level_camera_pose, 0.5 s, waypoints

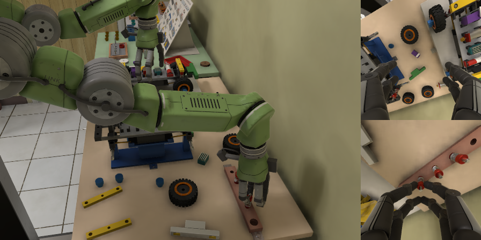R 191 610 511, 16 98 -8, 44 0 90, 10, tips 19 -13 147, 18 13 146, -18 5 146, -18 -6 146. L -102 459 937, 0 100 0, 27 0 96, 100, tips 18 58 147, 18 -58 147, -18 -58 147, -18 58 147. Base. Camera 670, 0 58 81, 100 0 0
R548653378516598492544500590010t500500500i500500500m500500500r500500500 L474615484500600500527500596100t500500500i500500500m500500500r500500500 B500500500

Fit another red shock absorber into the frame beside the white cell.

R540640387516598492544500590000t500510496i500485494m500489494r500511495 B499500500
